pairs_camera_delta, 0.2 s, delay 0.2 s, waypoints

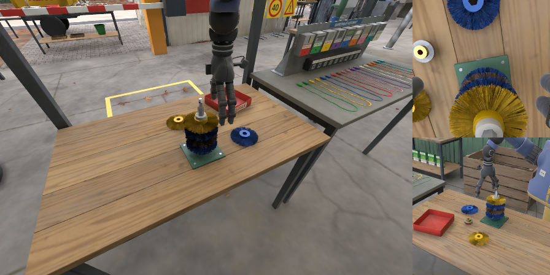R 49 -115 606, 1 73 68, 22 66 -71, 140, tips 0 -82 177, 15 80 178, -15 80 178. Camera 535, 0 -73 -68

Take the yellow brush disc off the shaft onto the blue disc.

position x=-46 y=+9 z=-19 rotation rx=-0.3 ry=-0.2 rz=+0.1 grip=+1 thumb thumb_x=+0 thumb_y=+0 thumb_z=+0 index index_x=+0 index_y=+0 index_z=+0 middle middle_x=+0 middle_y=+1 middle_z=+0
